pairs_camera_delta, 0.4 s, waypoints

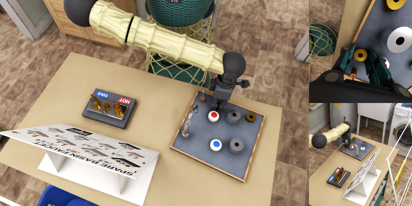R 253 -3 901, 7 49 87, -28 85 -45, 39. Camera 834, -7 -49 -87

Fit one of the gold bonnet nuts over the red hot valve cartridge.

position x=-2 y=-7 z=-12 rotation rx=-0.1 ry=-0.7 rz=-1.3 grip=-10
